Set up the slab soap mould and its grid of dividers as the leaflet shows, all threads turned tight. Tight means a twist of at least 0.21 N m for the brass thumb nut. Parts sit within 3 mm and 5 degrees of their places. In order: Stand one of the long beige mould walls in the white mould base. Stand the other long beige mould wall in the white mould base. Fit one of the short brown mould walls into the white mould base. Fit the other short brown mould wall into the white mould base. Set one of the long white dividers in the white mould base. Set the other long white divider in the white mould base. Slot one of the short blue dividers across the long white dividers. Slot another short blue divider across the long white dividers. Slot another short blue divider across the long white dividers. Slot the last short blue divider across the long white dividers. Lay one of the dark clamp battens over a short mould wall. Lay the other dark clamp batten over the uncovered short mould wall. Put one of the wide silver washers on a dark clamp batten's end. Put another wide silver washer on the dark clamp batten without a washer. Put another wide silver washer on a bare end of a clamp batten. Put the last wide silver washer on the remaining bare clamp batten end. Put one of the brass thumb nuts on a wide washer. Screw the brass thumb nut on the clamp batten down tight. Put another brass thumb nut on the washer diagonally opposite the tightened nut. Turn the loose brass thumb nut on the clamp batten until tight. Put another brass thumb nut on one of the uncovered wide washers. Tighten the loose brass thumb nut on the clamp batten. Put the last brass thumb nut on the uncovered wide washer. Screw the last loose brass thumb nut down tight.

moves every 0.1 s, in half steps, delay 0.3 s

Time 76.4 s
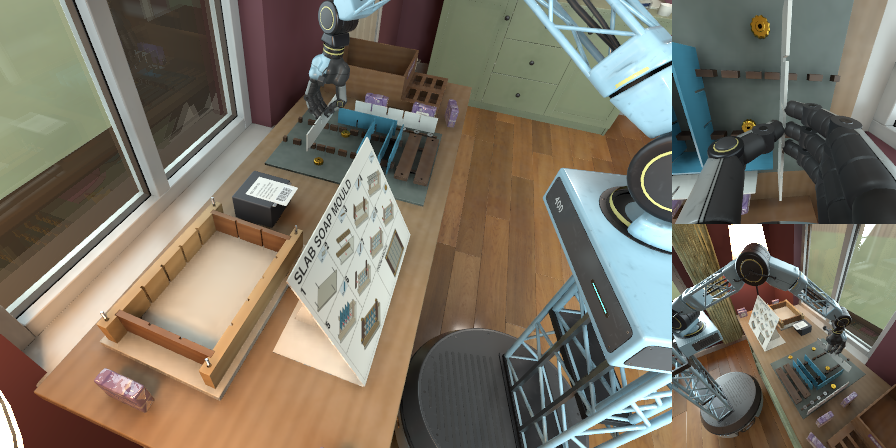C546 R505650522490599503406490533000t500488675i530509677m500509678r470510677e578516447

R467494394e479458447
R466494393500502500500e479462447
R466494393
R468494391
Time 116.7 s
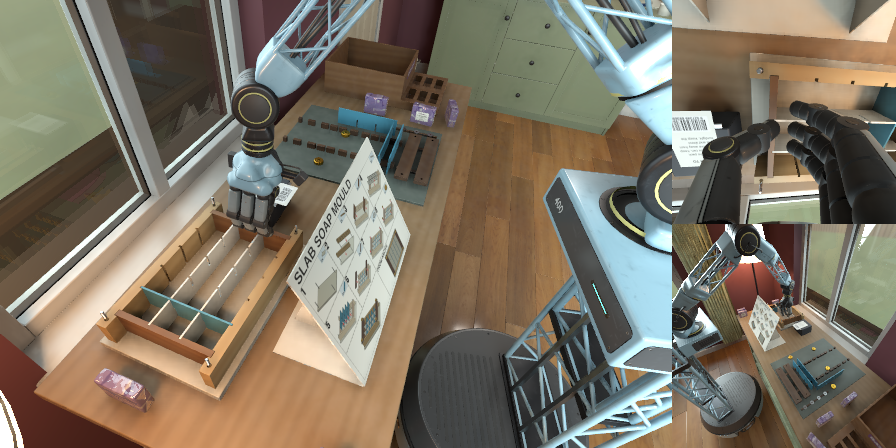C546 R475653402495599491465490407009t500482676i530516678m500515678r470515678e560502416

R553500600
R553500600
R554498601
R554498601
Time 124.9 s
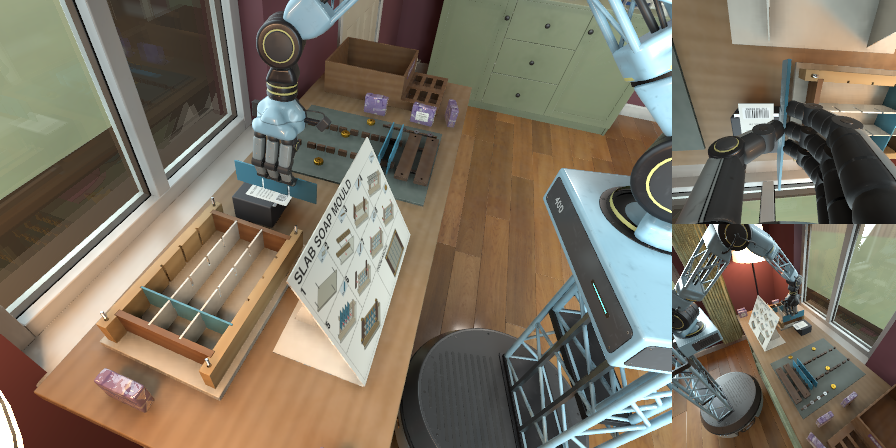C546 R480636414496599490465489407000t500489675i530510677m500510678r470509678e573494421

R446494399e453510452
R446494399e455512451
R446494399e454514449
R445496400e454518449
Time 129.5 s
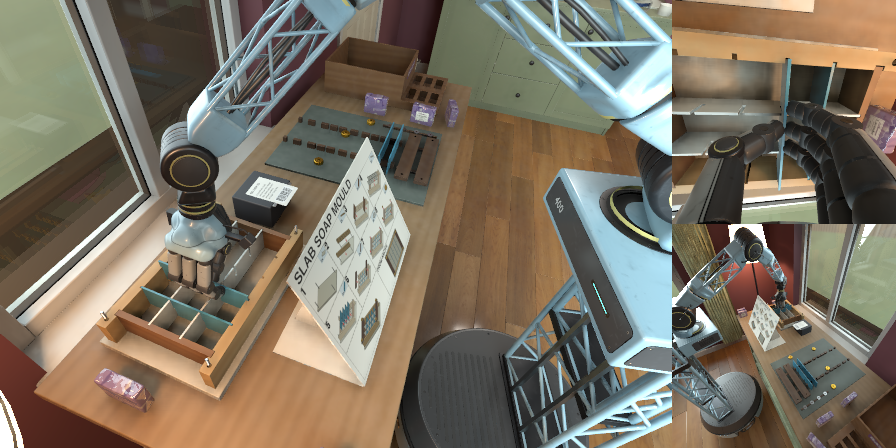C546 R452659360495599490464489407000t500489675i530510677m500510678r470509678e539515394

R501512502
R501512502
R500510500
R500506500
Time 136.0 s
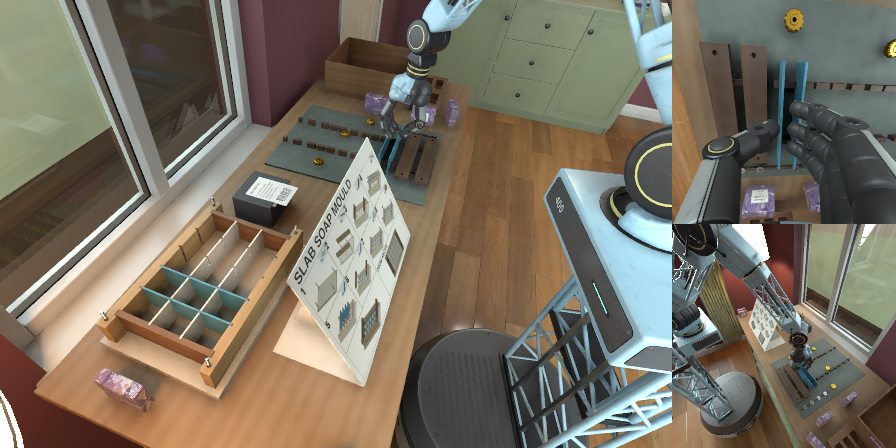C546 R562655499491600503406491533009t500482676i530516677m500515678r470516678e608491443

R500510500t500501500i500499500r500499500
R502522499499500503500t500503499i500500501m500499500
R502526499t500501500
R503524498501500502500t500501500r500499500
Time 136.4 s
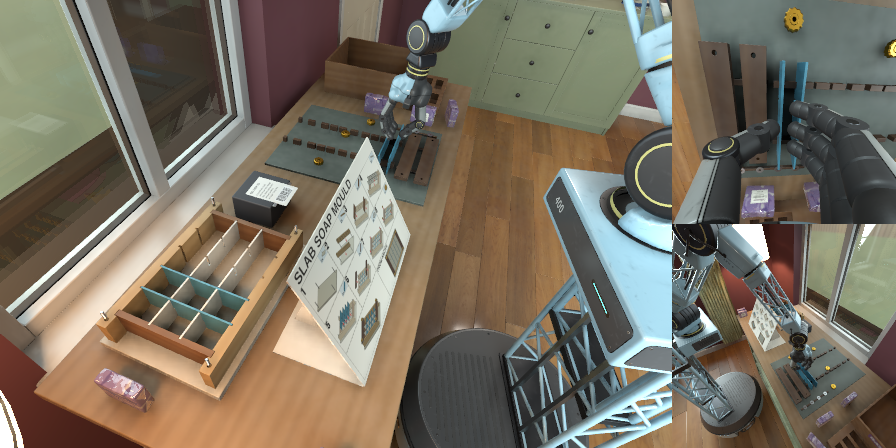C546 R563655499491600503406491533009t500483676i530516677m500515678r470516678e608492443

R499524498t500499500i500499500
R499526498
R500524500
R500520500
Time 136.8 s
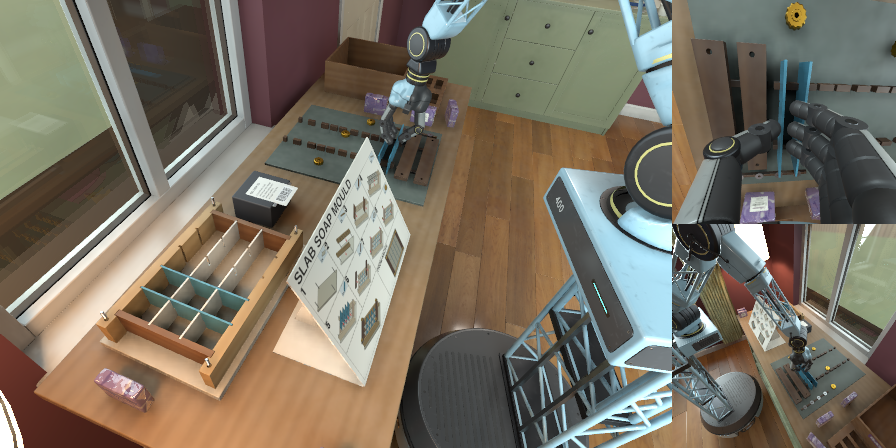C546 R563660499490599503406489533007t500484675i530516678m500514678r470514678e608495446

R500512500
hold
R502502499
hold
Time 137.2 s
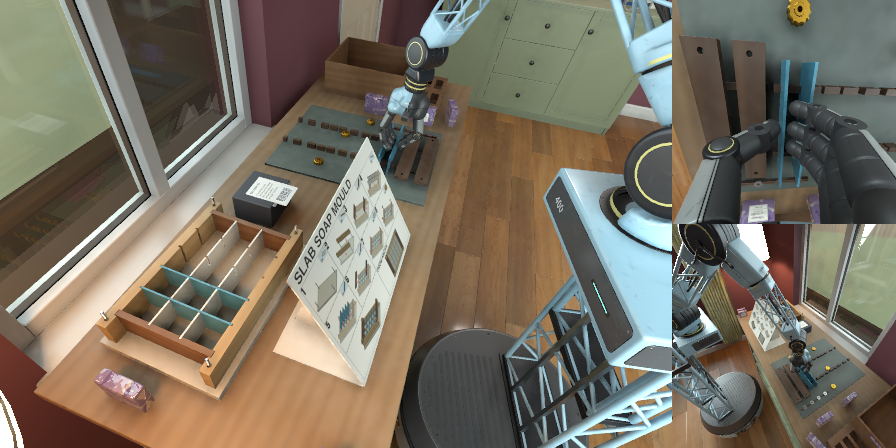C546 R563665499490599503406489533008t500483675i530515678m500514678r470514678e606498448

hold
hold
Rt500502500i500496500m500497500r500497500
R500498500t500504500i500495500m500496500r500495500
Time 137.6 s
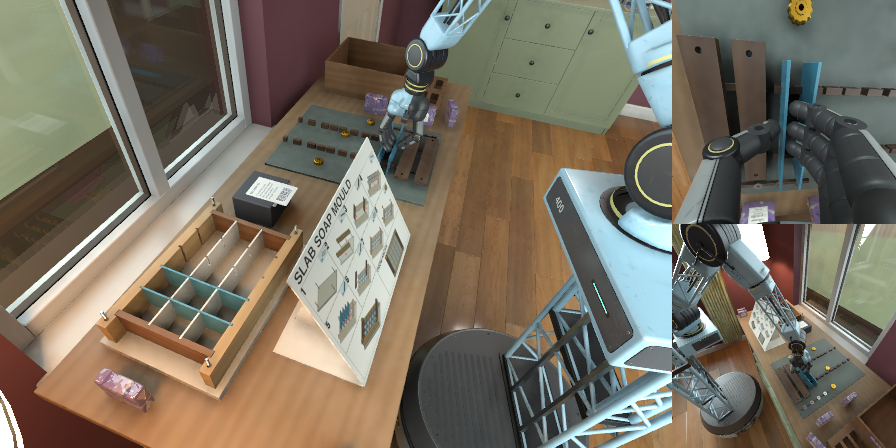C546 R563666499490599504406489533008t500483675i530515678m500514678r470514678e606498449

Ri500495500m500496500
Rt500504501i500495500m500496500r500495500
Rt500499500i500495500m500496500r500499500
Rt500504498i500497499m500498499r500498499
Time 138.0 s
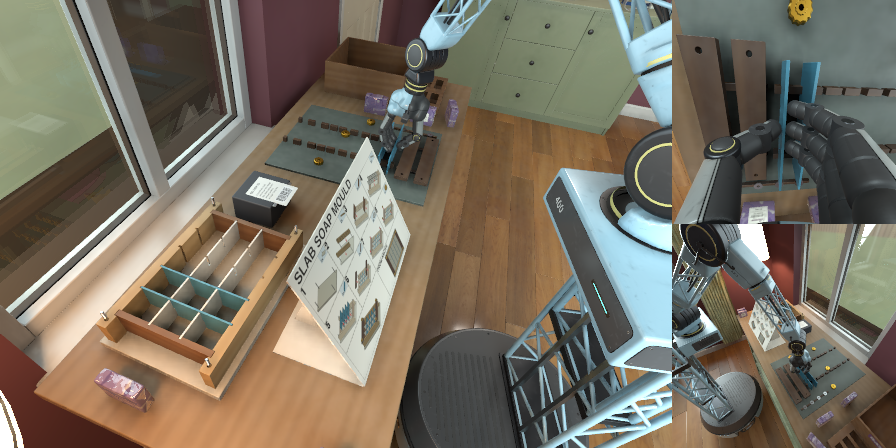C546 R563666499490599504406489533003t500485675i530511678m500511678r470511678e606498448

Rt500515493i500493496m500494497r500492497
Rt500525487i500488494m500489495r500488494
R500494500t500526485i500487493m500488494r500486493
R500482500t500526486i500486493m500487494r500486493
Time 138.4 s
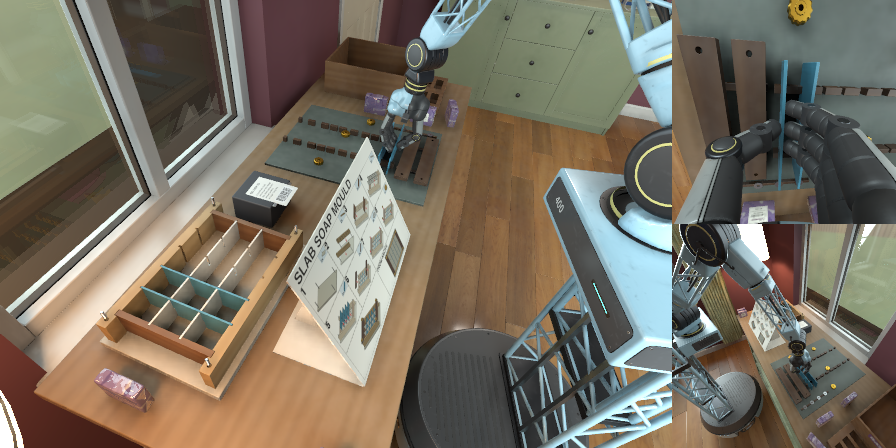C546 R563666499490599504406489533000t500486675i530509678m500509678r470509678e606498448

R500464500
R500444500r500486494
R497426495500498500500
R491412487500496500500
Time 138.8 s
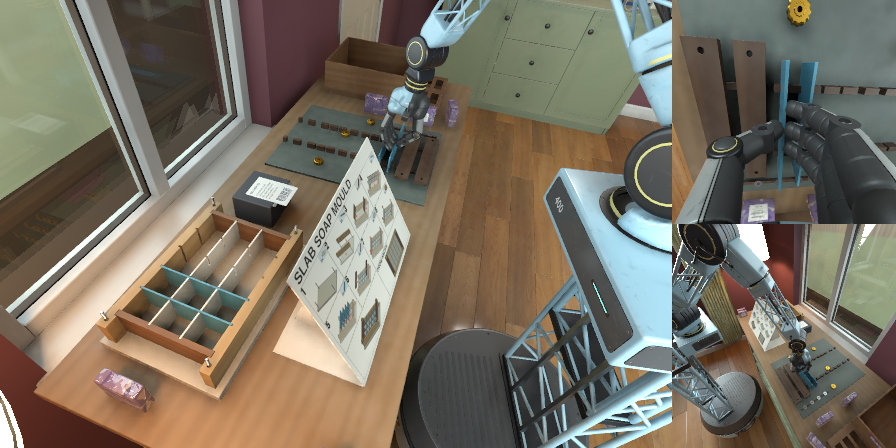C546 R563662499490599504406489533000t500488675i530509678m500509677r470509677e607495447

R473418467500490500500
R452442443499484498500
R432470425499478498500
R427486417500476500500
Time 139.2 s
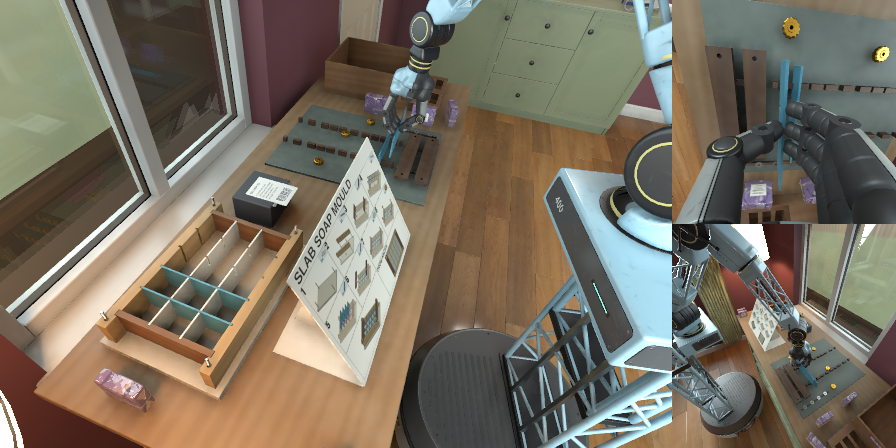C546 R561645496489599504405489529000t500488675i530509678m500509677r470509678e611485437

R427492414498474501500
R427494414498472501500
R426494415500472500500
R426494415500470500500
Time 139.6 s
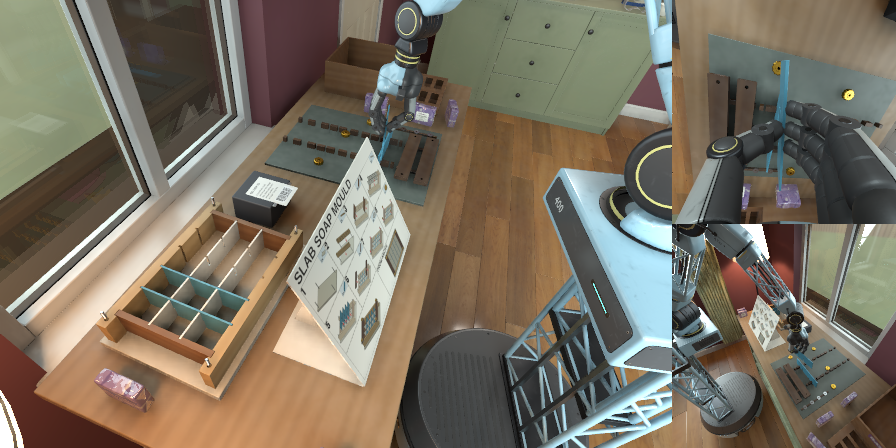C546 R546641479489599502401489513000t500488675i530509678m500509677r470509678e605481429

R426492415500468500500
R427494417498468501500
R427494417498468501500
R427494414500466500500
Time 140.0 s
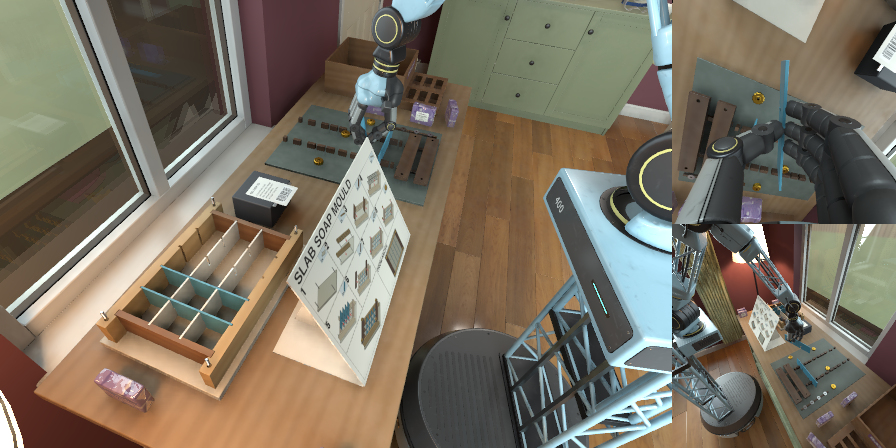C546 R531640461489599499401489491000t500488675i530509678m500509677r470509678e598479423

R427494414500466500500
R427494414498466501500
R427492417498466501500
R427492417500464500500
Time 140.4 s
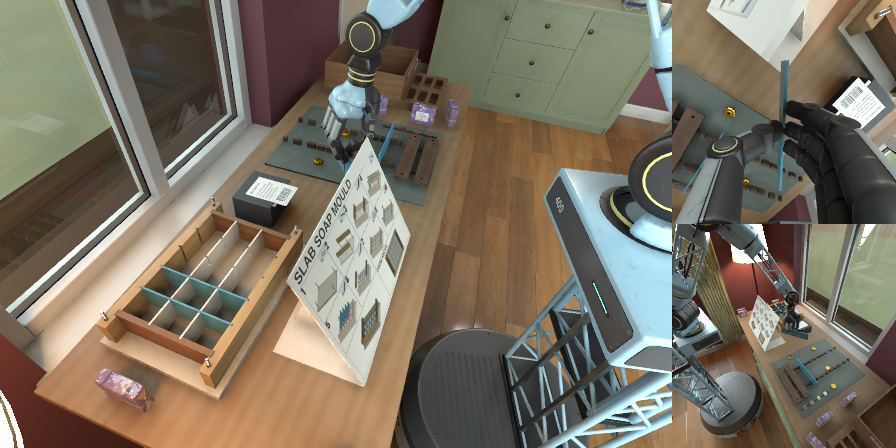C546 R516639443490599497406489467000t500488675i530509678m500509677r470509678e591480418

R427494414500464500500
R426494415498466501500
R427494417498468501500
R427492417499468503500
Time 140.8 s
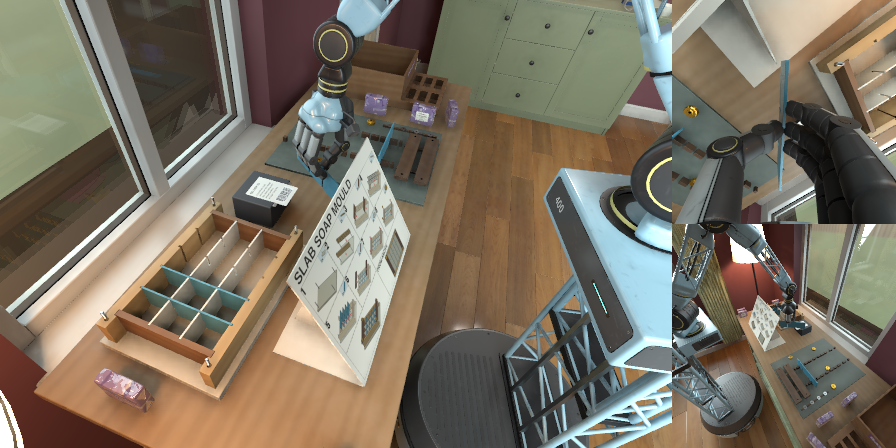C546 R501637426491599494417489445000t500488675i530509678m500509677r470509678e583482414

R427494414501468502500
R427492414500470500500
R427494414498470501500
R426494415498472501500
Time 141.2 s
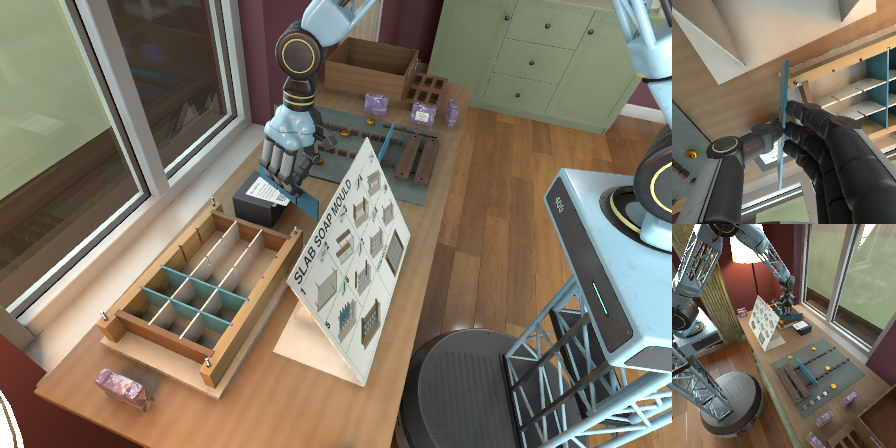C546 R486636408492599492433489427000t500488675i530509678m500509677r470509678e574486410

R427494417501474502500
R427496414501476502500e448536477
R432508418500478500500e446542481
R439526430498480501500
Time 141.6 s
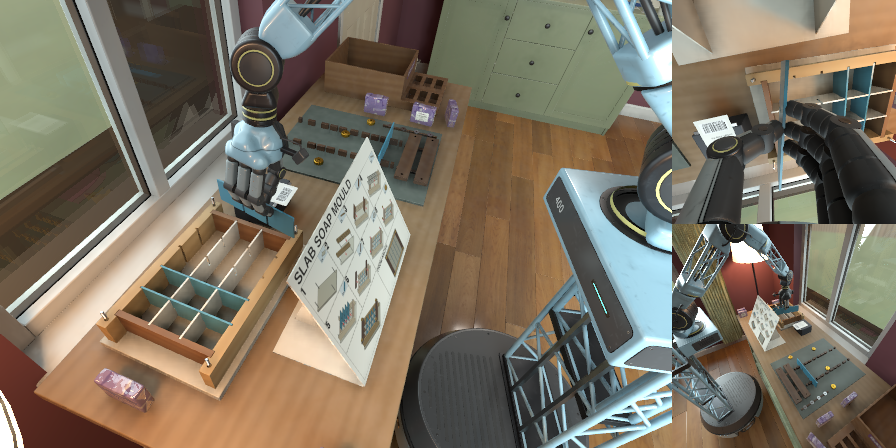C546 R471635390494599490449489415000t500488675i530509678m500509677r470509678e563492405

R455542451499484503500
R479546476
R497536495
R501522502
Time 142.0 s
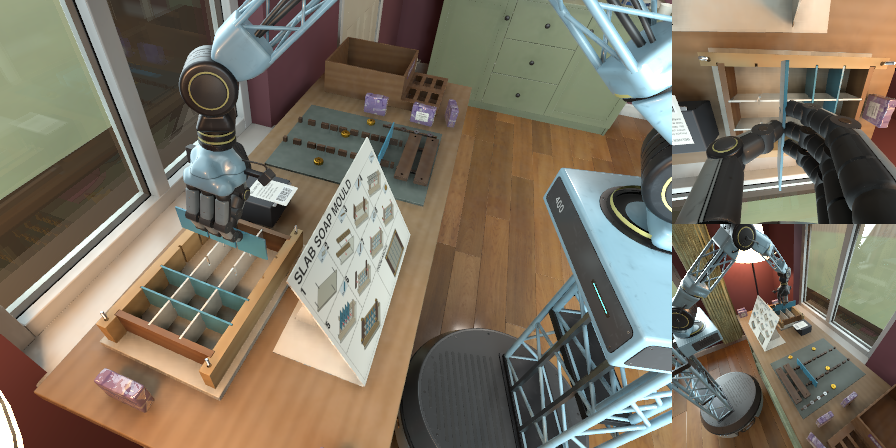C546 R459638376496599489461488409000t500488675i530509678m500509677r470509678e554499402

hold
R502504499500500500500
hold
R501500502
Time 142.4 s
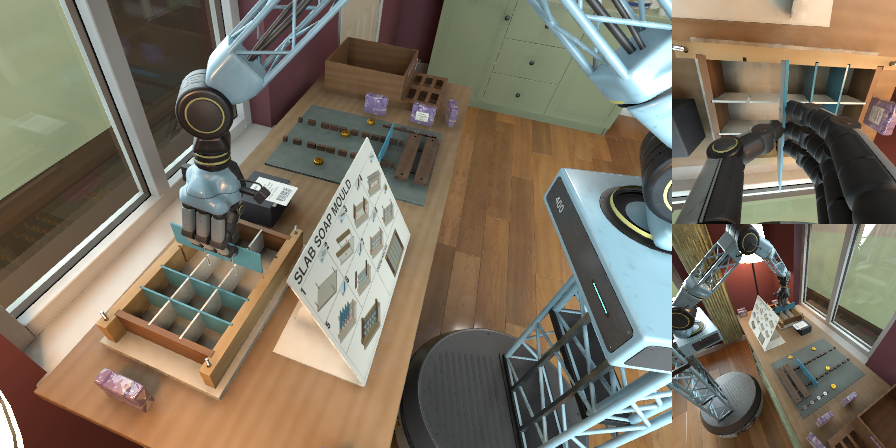C546 R457645374495599489463488408000t500488675i530509678m500509677r470509678e549504401

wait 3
R502504499
R502508499499500498500
R502508499
R500506500
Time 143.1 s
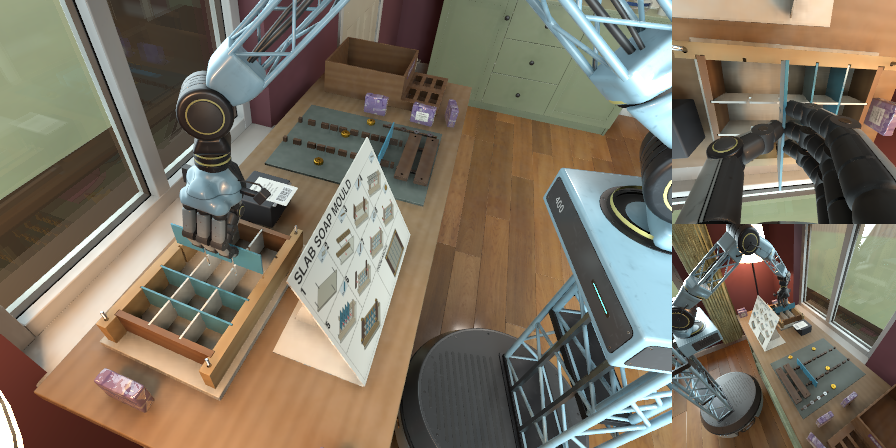C546 R458645374495599489463488408000t500488675i530509678m500509677r470509678e549504401

R500508500
R500510500
R500512500t500524487i500486494m500487494r500485493
R500512500
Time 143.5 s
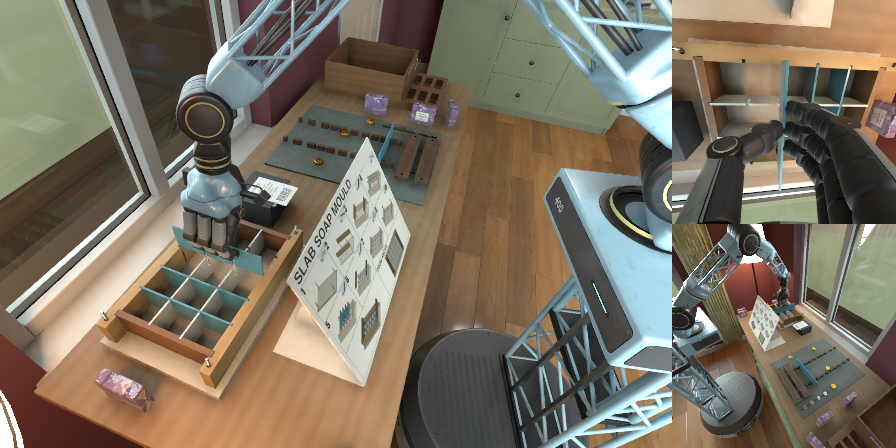C546 R458647374496599489463488408000t500488675i530509678m500509677r470509678e548506401

R500512500
R500512500
R500510500
R500510500
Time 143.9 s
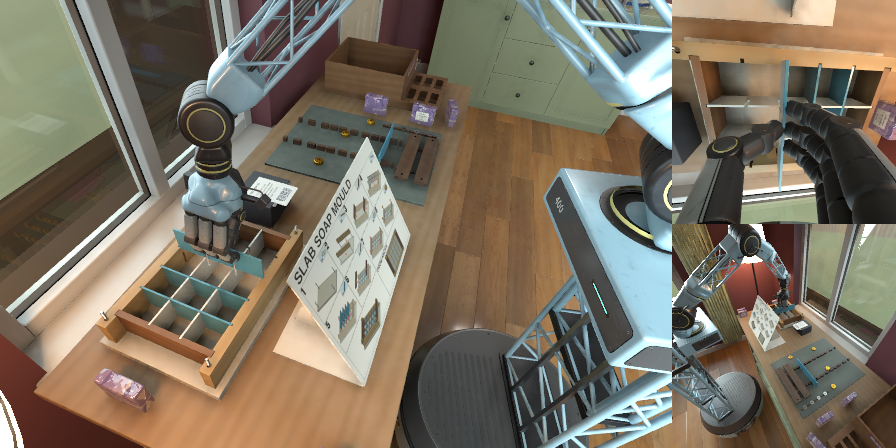C546 R458649374496599489463488408000t500488675i530509678m500509677r470509678e547507402

R500510500
R500512500
R500512500
R500512500
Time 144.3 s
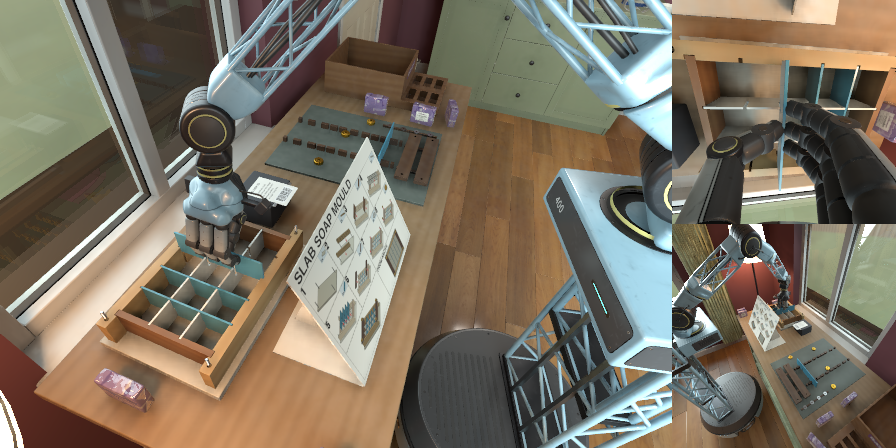C546 R458652374496599489463488408000t500488675i530509678m500509677r470509678e547508402

R500510500
R500510500
R500512500
R500512500
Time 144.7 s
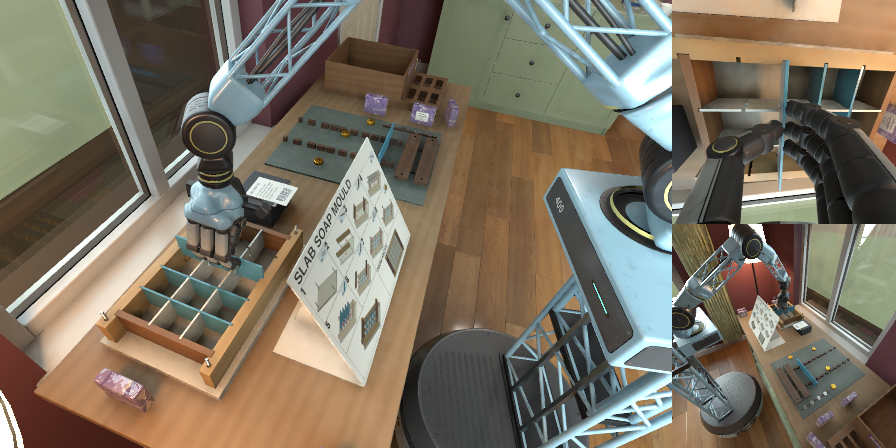C546 R458655374496599489463488408000t500488675i530509678m500509677r470509678e545510402

R500512500
R500510500
R500510500
R500510500
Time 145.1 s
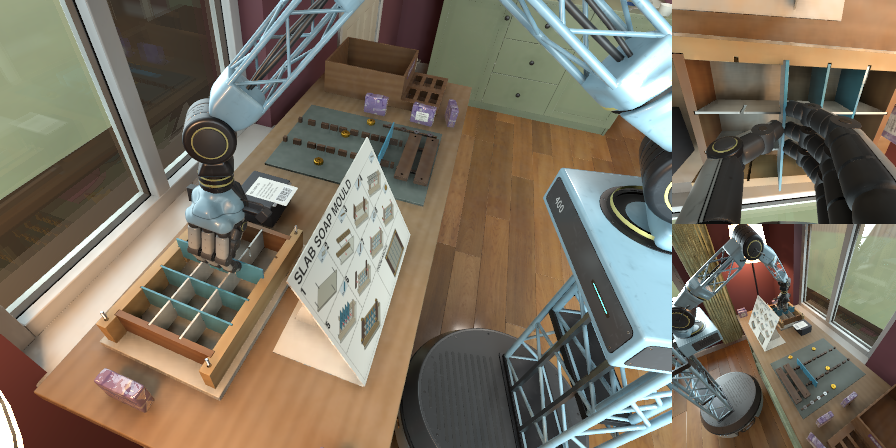C546 R458657374496599489463488408000t500488675i530509678m500509677r470509678e544511402

R500512500
R501512502
R501512502
R500512500
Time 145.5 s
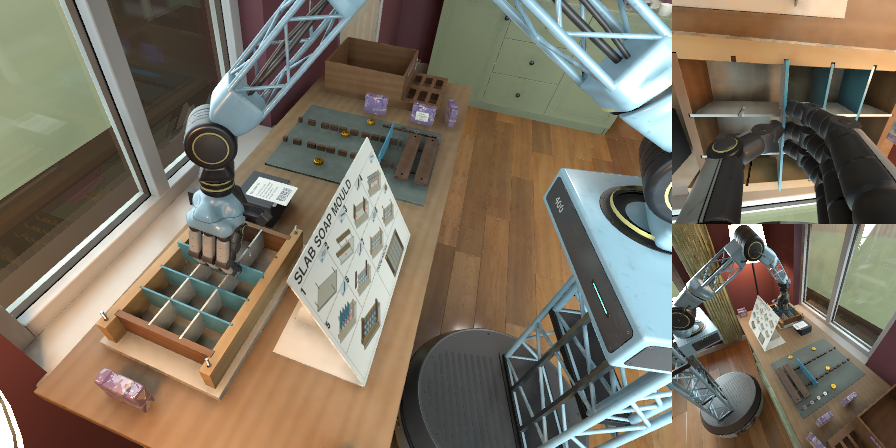C546 R458659374496599489463488408000t500488675i530509678m500509677r470509678e544512402

R500512500
R500512500
hold
R500500500
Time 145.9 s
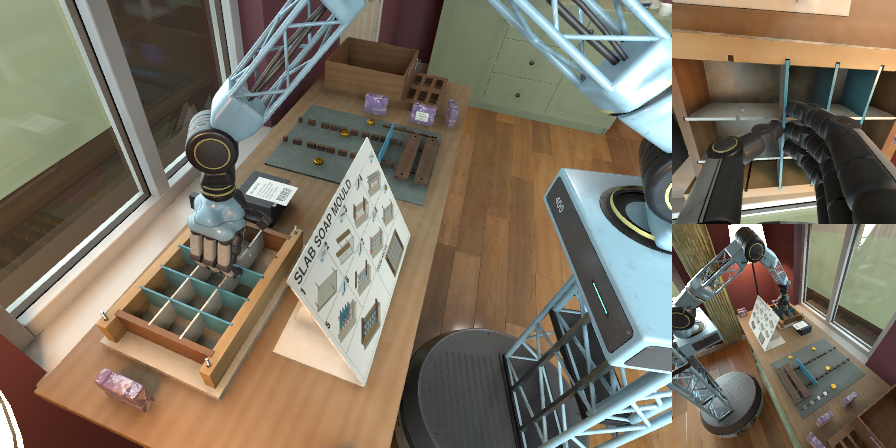C546 R458662374496599489463488408000t500488675i530509678m500509677r470509678e542514402

R500500500
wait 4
Rt500522489i500487495m500488495r500486494
R500502500t500510496i500494498m500494498r500494498
Rt500499500i500500499m500500501r500500501
R500500500i500501500m500501500r500501500
hold
R500496500t500500499i500501500m500501499r500501499
R500486500t500499499i500502499m500502499r500502499
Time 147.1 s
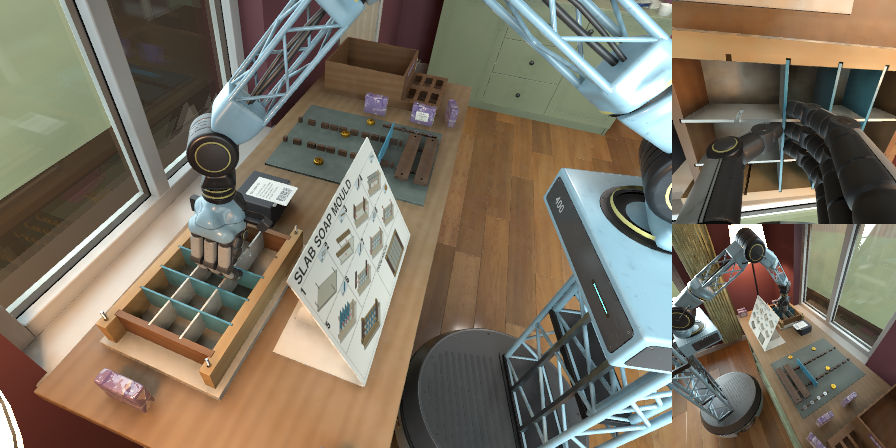C546 R458663374496599489463488408001t500486675i530510678m500510678r470510678e542515402

R503474501t500498499i500503499m500503499r500502499
R504456502502502499500t500498500i500502500m500502500r500502500
R509440510502506499500i500503501m500502501r500503501
R525438534500512500500t500499501m500502501
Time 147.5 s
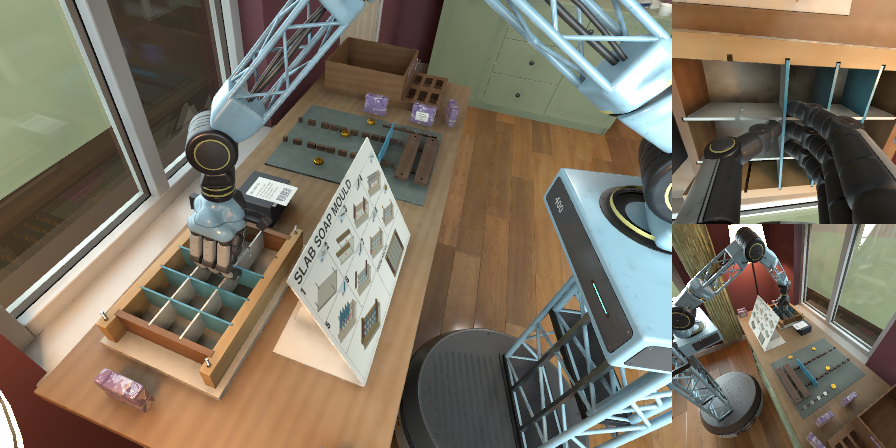C546 R458660374496599489463488408004t500485674i530512677m500512677r470512677e543513402

R546448558500518500500i500502500
R560466578500522500500t500499501r500501500
R566484583500524500500m500501500r500501500
R569496588499526498500
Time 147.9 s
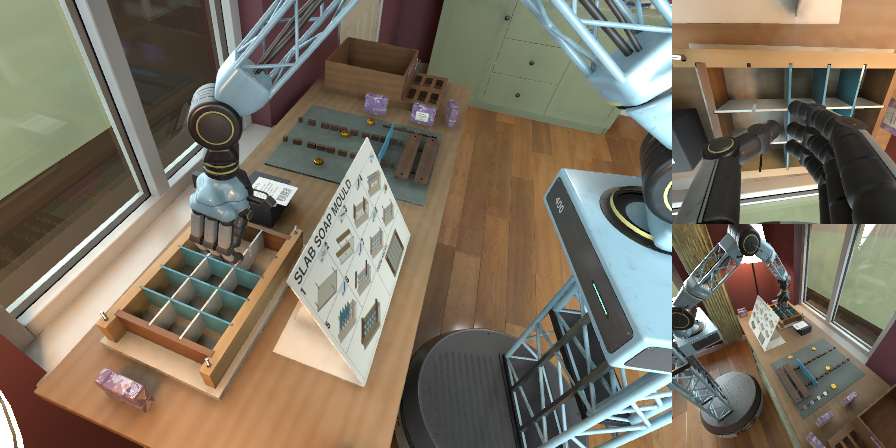C546 R463648381495599490455489411008t500483675i530515678m500514678r470514678e552503403

R569498591499526498500r500501500
R570498590500528500500
R569498588500530500500
R569498588500532500500
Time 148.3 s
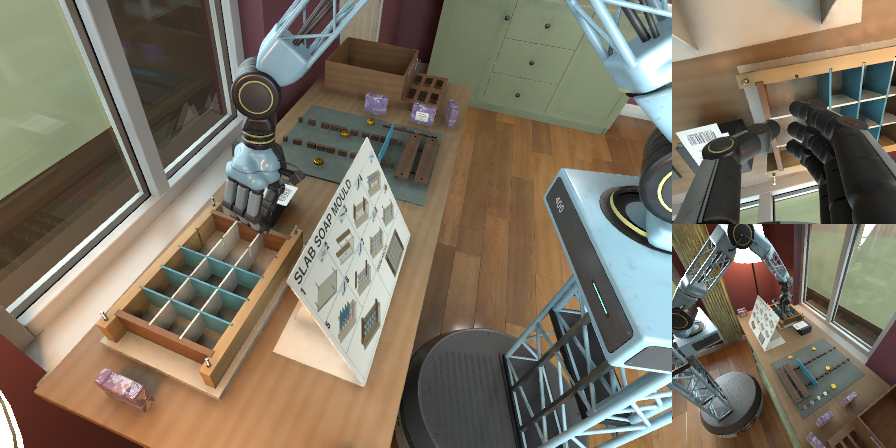C546 R477646399493599491440488421009t500482676i530515678m500515678r470515678e563495410

R569498588501532497500
R569500588501532497500
R568498587500534500500
R569500588500534500500
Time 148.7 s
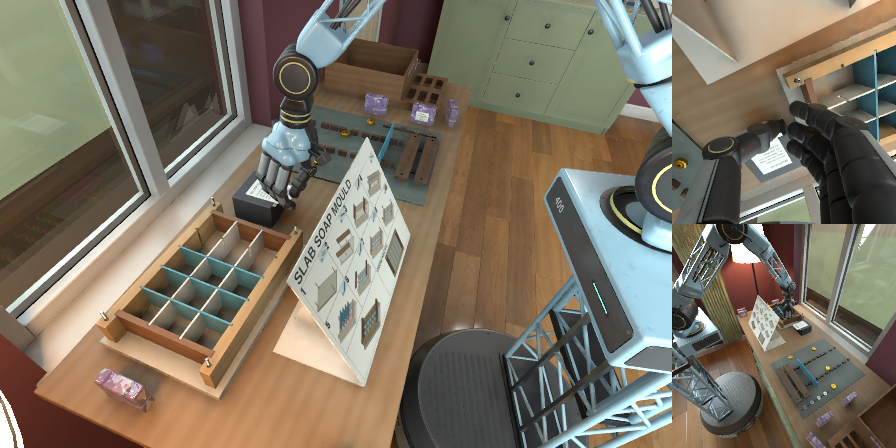C546 R491646418491599493424489436010t500482676i530515678m500515678r470516678e573489415

R569498588502534499500
R568498589502534499500
R569498588500534500500
R572498589500534500500
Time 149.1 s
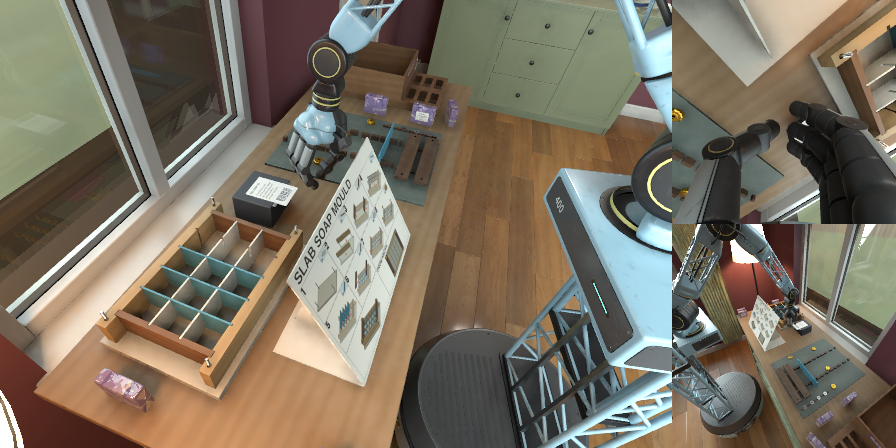C546 R505646436490599495410489457010t500482676i530515678m500515678r470516678e582486420

R569498588502534499500
R567498588502532499500
R568498587500532500500
R570498590500532500500
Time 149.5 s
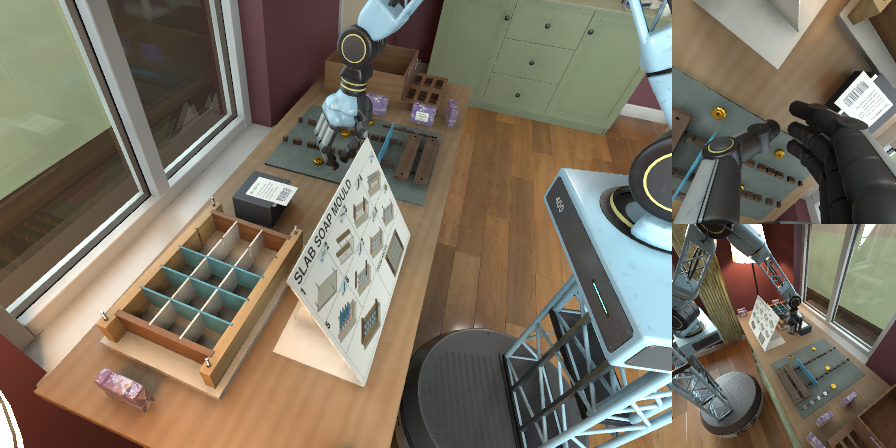C546 R520645455489599498403489481010t500482676i530515678m500515678r470516678e590484424

R569498588502530499500
R568500587502528499500
R569500588500528500500
R569502588500528500500
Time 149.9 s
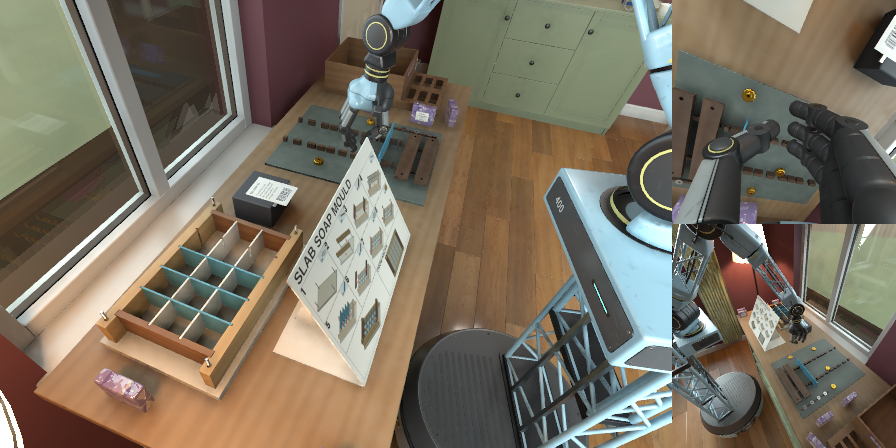C546 R534645474489599501401489503010t500482676i530515678m500515678r470516678e597484429

R568506587502526499500
R561524577502522499500
R551540565500518500500
R532550541500514500500
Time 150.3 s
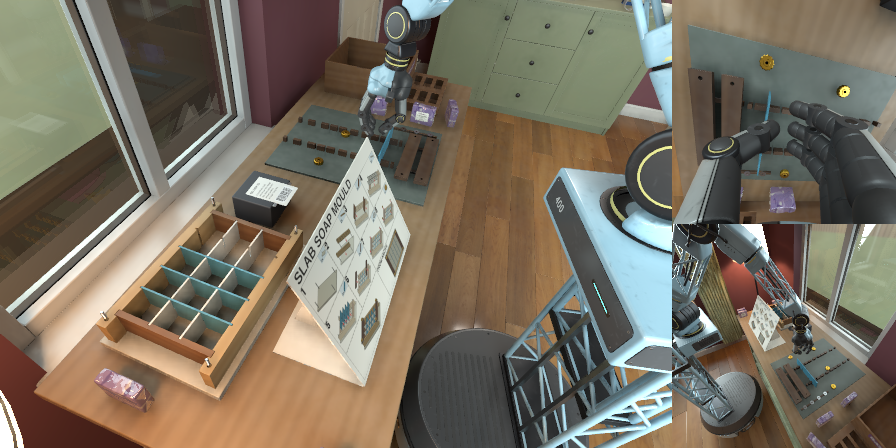C546 R548646492489599503403489523010t500482676i530515678m500515678r470516678e604486436

R512544518502508499500
R502528503
R500516500
hold
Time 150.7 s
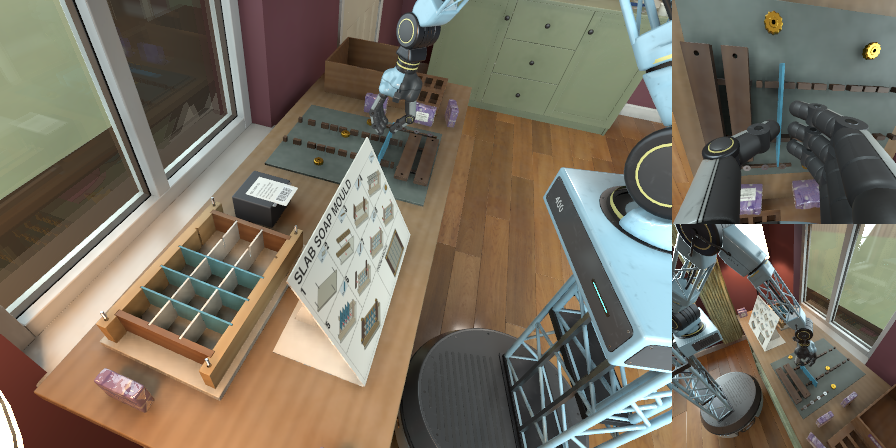C546 R555655502490599503406489533010t500482676i530515678m500515678r470516678e604493443

hold
hold
hold
R499508498
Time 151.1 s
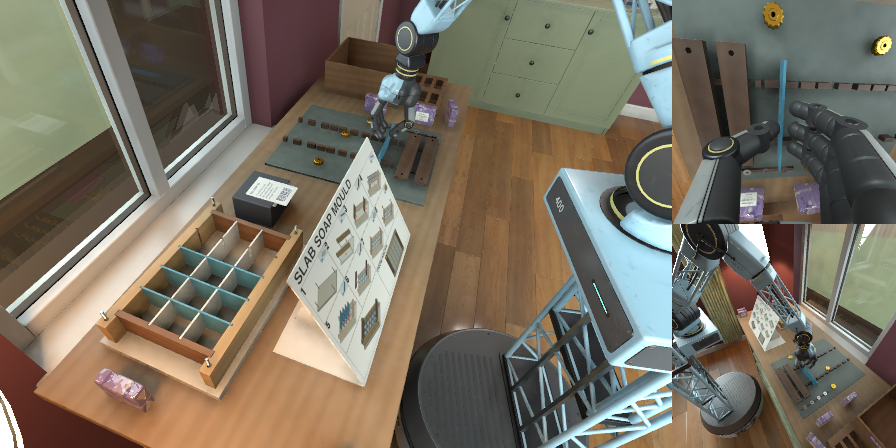C546 R555657502490599504406489533010t500482676i530515678m500515678r470516678e603494444

R499516498
R499520498
R500520500
R500522500
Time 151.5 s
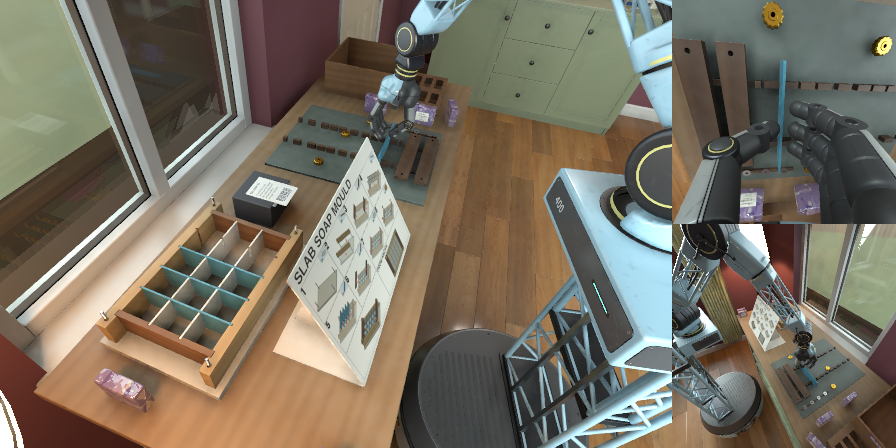C546 R555658502490599504406489533010t500482676i530515678m500515678r470516678e603495445

R500526500
R500524500
R499520498
R499512498
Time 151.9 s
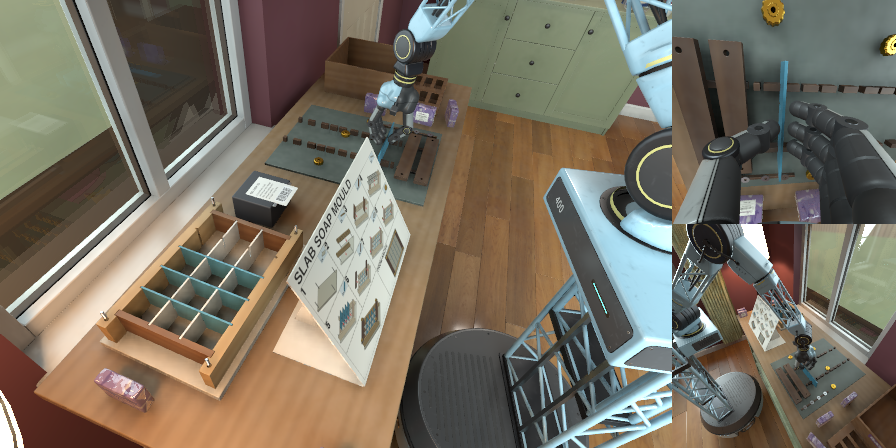C546 R555663502490599504406489533010t500482676i530515678m500515678r470516678e601498447

R500506500
hold
hold
hold
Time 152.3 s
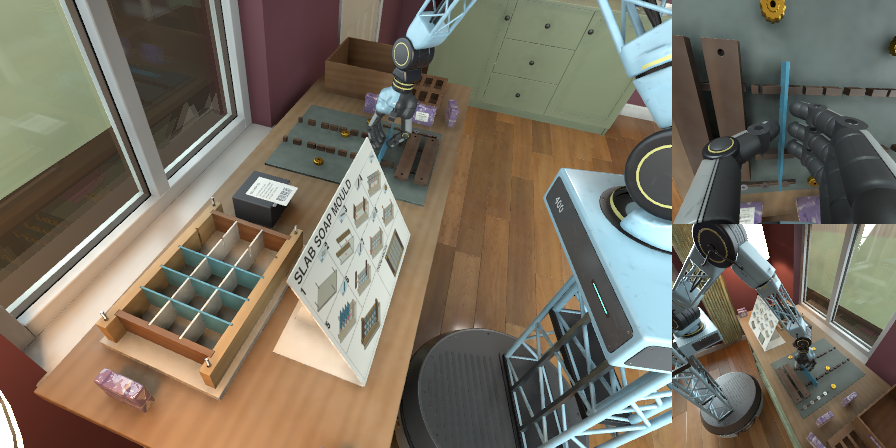C546 R555666502490599504406489533010t500482676i530515678m500515678r470516678e600500448

Rt500501500i500499500m500499500r500498500
Rt500504500i500496500m500496500r500495500
hold
Rt500504500i500495500m500496500r500495500
Rt500504500i500495500m500496500r500495500
Rt500499500i500495500m500496500
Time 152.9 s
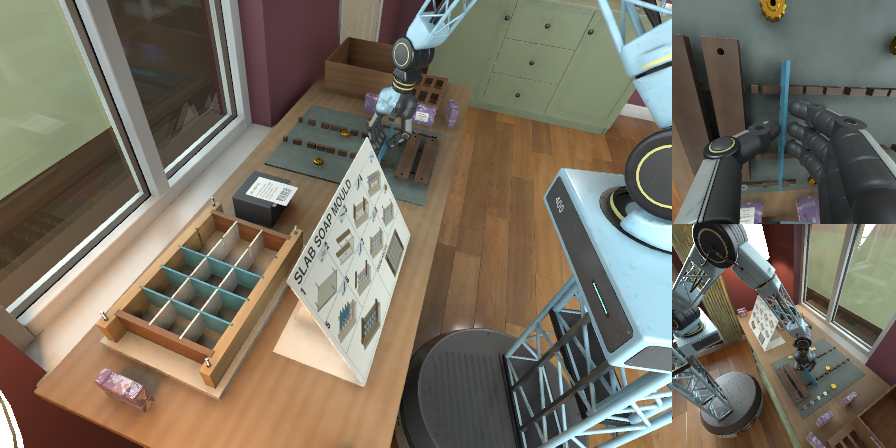C546 R555666502490599504406489533004t500485676i530513678m500512678r470512678e600500448

Rt500504498i500498499m500498499r500497499
Rt500515493i500494497m500494497r500493496
Rt500526487i500489495m500490495r500488494
Rt500527485i500487494m500488494r500486493
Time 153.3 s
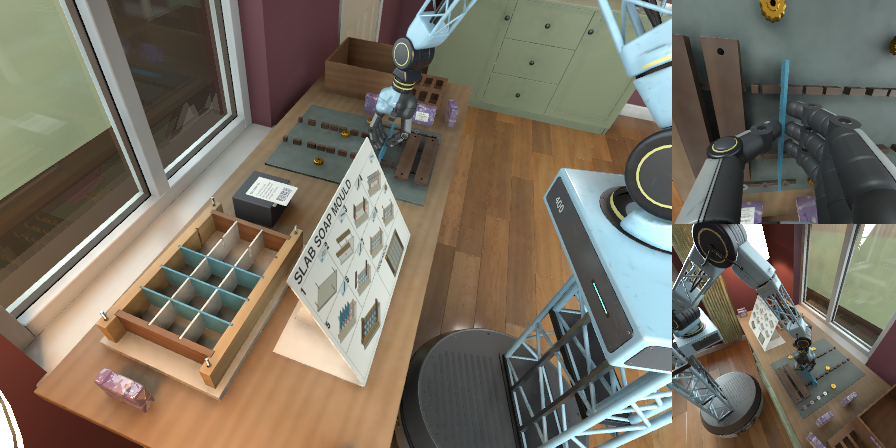C546 R555666502490599504406489533001t500485676i530509678m500509678r470509679e600500448

R500496500t500526486i500486494
R500486500m500487494
R502472499
R502450499
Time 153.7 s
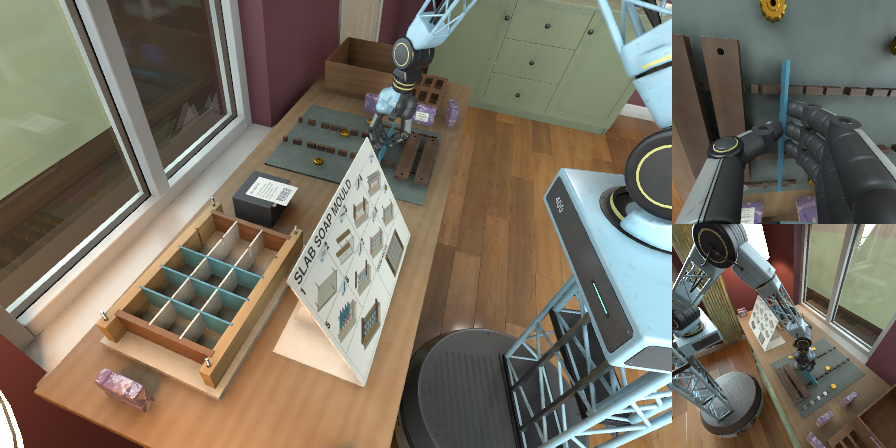C546 R555666502490599504406489533000t500488675i530509678m500509677r470509678e600500448

R499432496
R491416490498496501500e529450464
R480412475498490501500e527448458
R461432449500484500500e507456454
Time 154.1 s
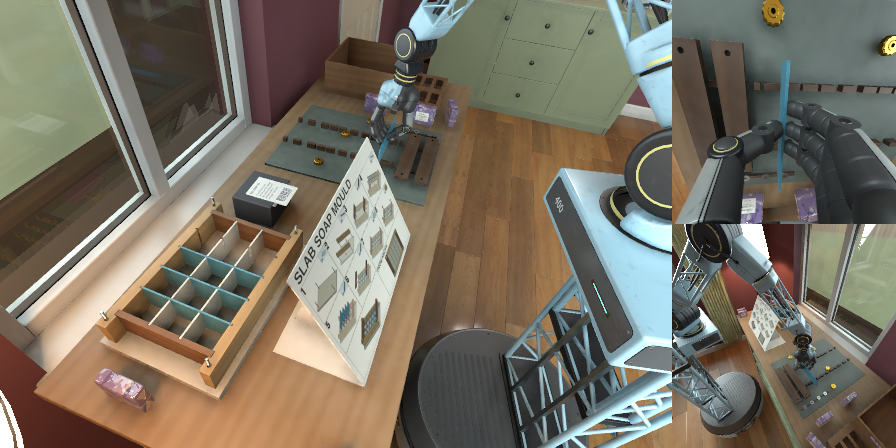C546 R555657502490599504406489533000t500488675i530509678m500509677r470509678e603494444

R440460425500478500500e485468457
R425480411499472498500e473480463
R424488412499470498500
R425492411500468500500
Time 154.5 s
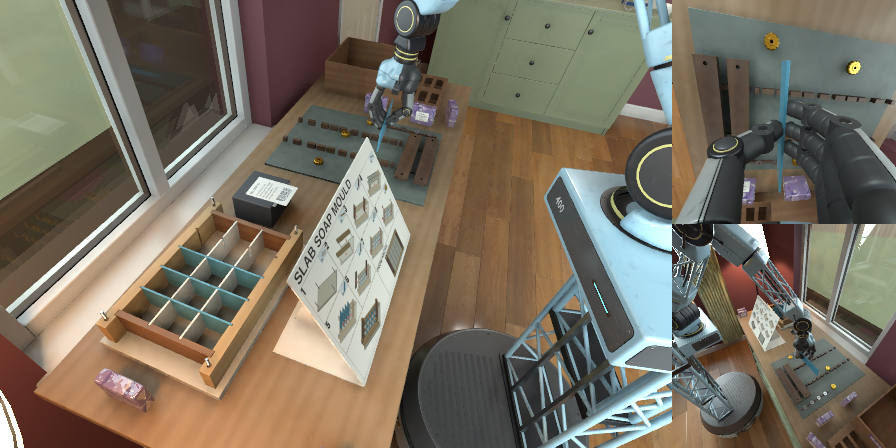C546 R547643492489599503403488522000t500488675i530509678m500509677r470509678e605485435

R425494411500466500500
R426492412500464500500
R425492411498462501500
R428492411498462501500
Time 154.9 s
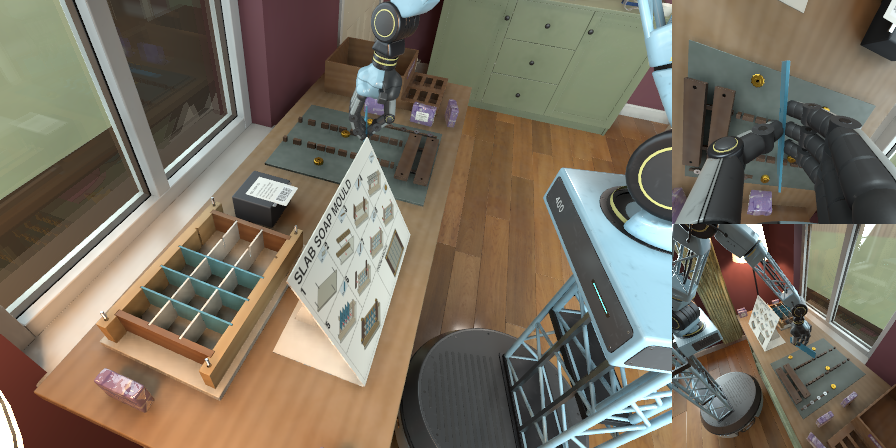C546 R534641475489599501401489503000t500488675i530509678m500509677r470509678e600483429

R427492409498462501500
R426492412500462500500
R426492412500460500500
R426492412498460501500
